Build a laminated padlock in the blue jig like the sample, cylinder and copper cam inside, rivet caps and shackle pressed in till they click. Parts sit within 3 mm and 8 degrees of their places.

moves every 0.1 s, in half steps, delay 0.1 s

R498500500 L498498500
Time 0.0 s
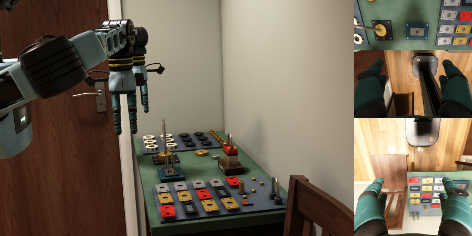C512 R465561516500600500485500599112t519434631i519566631m481566631r481434631e445517443 L465566603500600500515500401112t519566631i519434631m481434631r481566631e407523651

R498496498 L498496500
R498486498e500488502 L498486500e502486498
R498470498e500472500 L498470498e502472498
R498454500e502458502 L498454498e502458498
R498440500e502448502 L498440498e504448498
R498434500e502442502 L498434500e502442498
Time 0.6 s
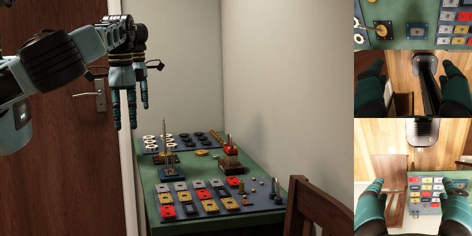C512 R465557515500600500485500599112t519434631i519566631m481566631r481434631e445514443 L465562603500600500515500401112t519566631i519434631m481434631r481566631e407520651

R498436500e500442502 L498436500e502442498
R498444498e500446502 L498444500e502446498
R496448498e500450500 L496448498e502450498
R498450498e502452500 L498450498e502450500
R498446500e502448500 L498446498e502446500
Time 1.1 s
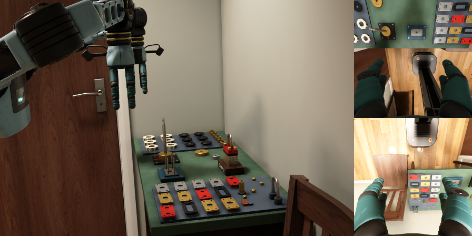C512 R465543515500600500485500599112t519434631i519566631m481566631r481434631e445500443 L465549603500600500515500401112t519566631i519434631m481434631r481566631e407506651

R498446500e502446502 L498446500e502444500
R498444500e500444502 L498444500e502444500
R496446498e500446500 L496444500e502446498
R496446498e500446500 L496444498e502448498
R498448498e502448500 L498446498e502448498
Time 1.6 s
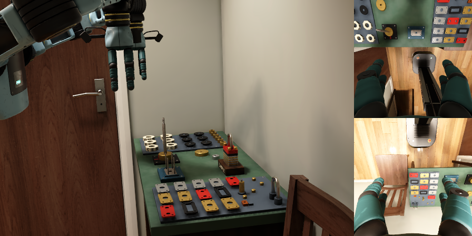C512 R465533516500600500485500599112t519434631i519566631m481566631r481434631e445491443 L465539603500600500515500401112t519566631i519434631m481434631r481566631e407497651

R498452500e502448500 L498452498e502448500
R498462500e502456500 L498462500e502454500
Re502472500
hold
hold
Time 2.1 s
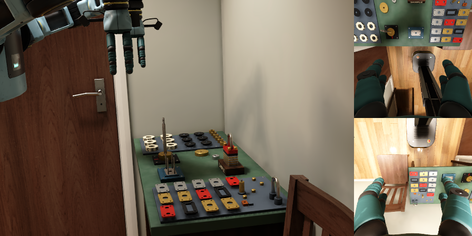C512 R465525516500600500485500599112t519434631i519566631m481566631r481434631e445481443 L465530603500600500515500401112t519566631i519434631m481434631r481566631e406487651

hold
hold
B504502500
B511507500
B520513500
B528519501
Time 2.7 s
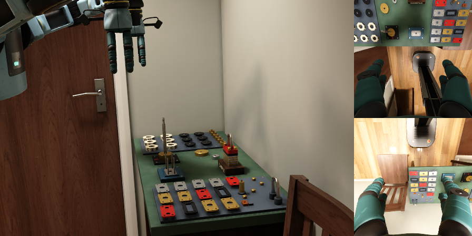C512 R466524517500600500485500599112t519434631i519566631m481566631r481434631e449481446 L466529604500600500515500401112t519566631i519434631m481434631r481566631e410487655

B536523501
B542527501
B547530500
B551533501
B553534501
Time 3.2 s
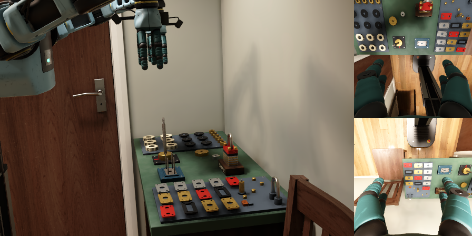C512 R486525534500600500485500599112t519434631i519566631m481566631r481434631e469481464 L486530622500600500515500401112t519566631i519434631m481434631r481566631e430487673

B554535501
B554535501
B552533501
B548531501
B543528500
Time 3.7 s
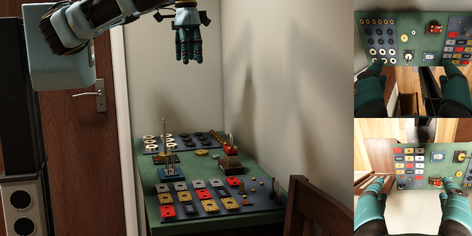C512 R512525558500600500485500599112t519434631i519566631m481566631r481434631e494481486 L511530645500600500516500401112t519566631i519434631m481434631r481566631e454487695

B537524500
L494496494 B530519500
B522514501
B514509501
hold
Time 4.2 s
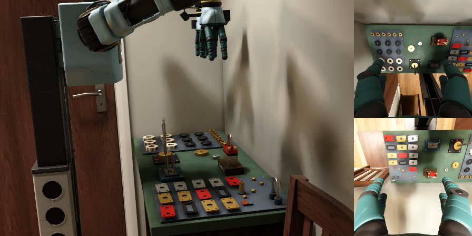C512 R525525570500600500484500599112t519434631i519566631m481566631r481434631e506481496 L524530657500600500516500401112t519566631i519434631m481434631r481566631e465487705

hold
hold
hold
hold
R504500502
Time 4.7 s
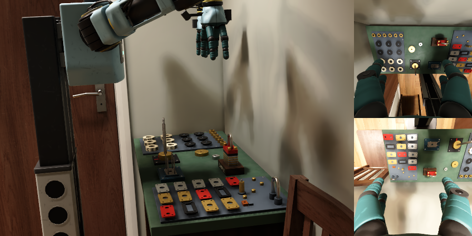C512 R526524570500600500484500599112t519434631i519566631m481566631r481434631e507481498 L525529658500600500516500401112t519566631i519434631m481434631r481566631e467487706

hold
hold
hold
hold
hold
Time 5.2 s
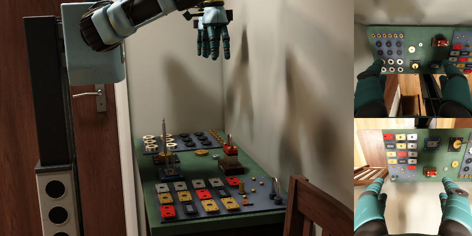C512 R526524571500600500484500599112t519434631i519566631m481566631r481434631e507481498 L525529658500600500516500401112t519566631i519434631m481434631r481566631e467487706

hold
E498503
E489520
E475544
E464563
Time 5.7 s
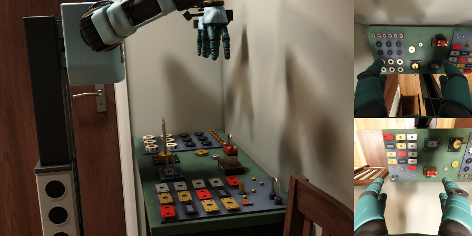C512 R526524571500600500484500599112t519434631i519566631m481566631r481434631e507481498 L525529658500600500516500401112t519566631i519434631m481434631r481566631e467487706

E464562
E475543
hold
hold
hold
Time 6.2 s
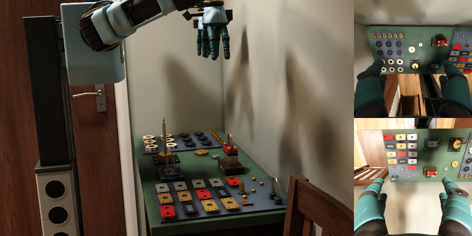C512 R526524571500600500484500599112t519434631i519566631m481566631r481434631e507481498 L525529658500600500516500401112t519566631i519434631m481434631r481566631e467487706

hold
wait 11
R496506497500496500500t500508500i500492500m500492500r500508500
R493514495500492500500t500512500i500488500m500488500r500512500
R489532489500484500500t500511500
R482548484500478500500t500511499i500489499m500489499r500511499
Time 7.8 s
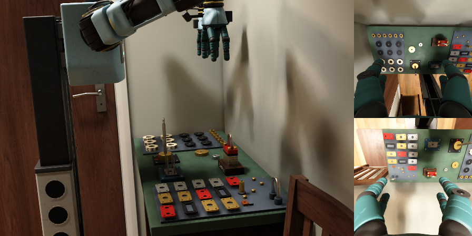C512 R526527570500600500481500598095t519445631i519556632m481556632r481444632e507482497 L525529658500600500516500401112t519566631i519434631m481434631r481566631e467487706

R479564481500470500500t500511500i500489500m500489500r500511500
R475574477500466500500t500511495i500489497m500489497r500511497
R474578475500462500500t500513488i500488490m500488490r500512490
R475582475500460500500t500517482i500486485m500486485r500514485
R476582475500460500500t500514484i500485483m500485483r500515483e489534475
